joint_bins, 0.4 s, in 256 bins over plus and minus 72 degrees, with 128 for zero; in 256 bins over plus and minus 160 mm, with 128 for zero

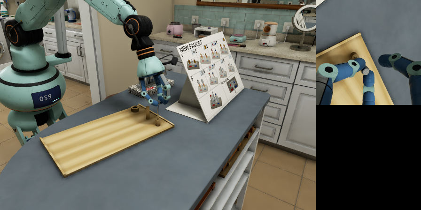R joints -8 43 67 -10 40 80, 700 75 948, 38 -4 -92, 37 -91 19, 20, tips 0 -14 147, 22 13 146, -12 8 147. Torso joints 266. Camera 1140 -494 1292, -55 70 -45, 79 62 0

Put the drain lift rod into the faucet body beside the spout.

125 114 136 128 132 128 9 128 128 128 128 128 128 128 128 128 128
